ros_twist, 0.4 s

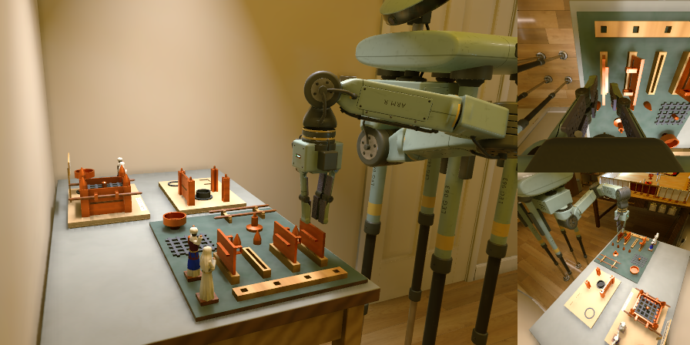R 572 191 104, 0 0 -100, 100 -2 0, 20. Base. Camera 1008 834 383, -42 -87 -25, -90 43 3

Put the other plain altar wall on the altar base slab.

twist: {linear: {x: 0.000, y: 0.000, z: -0.047}, angular: {x: 0.00, y: 0.00, z: 0.00}}
gripper: {position: 0.020}
cmd_vel: {linear: {x: 0.000, y: 0.000}, angular: {z: 0.000}}
